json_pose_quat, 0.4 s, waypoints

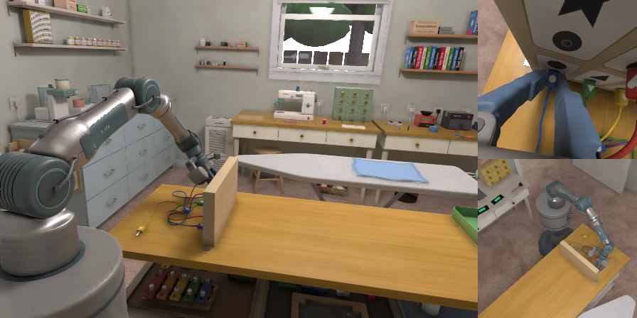R 556 -506 835, -24 -52 -82, -90 43 -1, 19. Base. Camera -683 -258 1382, 92 -24 -30, -24 -97 4
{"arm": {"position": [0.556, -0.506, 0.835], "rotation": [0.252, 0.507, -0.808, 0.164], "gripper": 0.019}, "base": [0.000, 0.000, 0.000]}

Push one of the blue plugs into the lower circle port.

{"arm": {"position": [0.556, -0.504, 0.835], "rotation": [0.252, 0.507, -0.808, 0.163], "gripper": 0.034}, "base": [0.000, 0.000, 0.001]}
